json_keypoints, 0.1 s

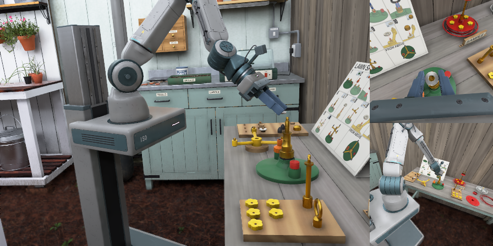R 604 5 181, 75 1 -66, 1 -100 0, 28. Base. Camera 810 -814 365, -52 82 -25, 85 52 -7
{"arm": {"points": [514.4, 3.6, 260.2, 603.8, 28.7, 180.5, 604.5, -19.1, 180.6]}, "base": [0.0, 0.0, 0.000]}

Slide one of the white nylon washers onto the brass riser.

{"arm": {"points": [530.9, 2.1, 254.1, 620.3, 24.3, 174.4, 620.9, -17.6, 174.5]}}
